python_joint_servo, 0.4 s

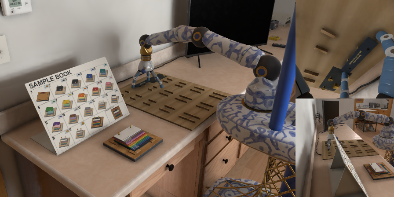R joints 4 72 17 39 -18 71 8, 706 20 787, 0 -1 -100, 100 1 0, 142, tips 0 -112 126, 67 39 147, -68 39 147. Torso joints 478. Base. Camera -313 1235 1492, 57 -69 -45, -77 -64 1
arm.servo_j([0.064, 1.249, 0.305, 0.684, -0.315, 1.239, 0.132])
arm.gripper.move(0.142)
arm.move_thumb(0.000, -0.112, 0.126)
arm.move_index(0.067, 0.039, 0.147)
arm.move_middle(-0.068, 0.039, 0.147)
torso.move(0.478)
base.move(0.000, 0.000, 0.000)

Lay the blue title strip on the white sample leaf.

arm.gripper.move(0.136)
arm.move_thumb(0.000, -0.112, 0.127)
arm.move_index(0.046, 0.028, 0.151)
arm.move_middle(-0.046, 0.027, 0.151)
